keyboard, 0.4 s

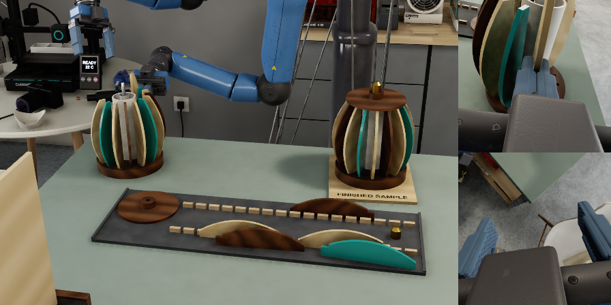R -378 521 1728, 14 85 -51, -66 -31 -69, 94. L -244 600 1550, -20 18 -96, -98 0 21, 5. Base. Camera 1593, -1 43 90, 100 2 0

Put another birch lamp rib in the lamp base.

L> a2 f15 s5 x5
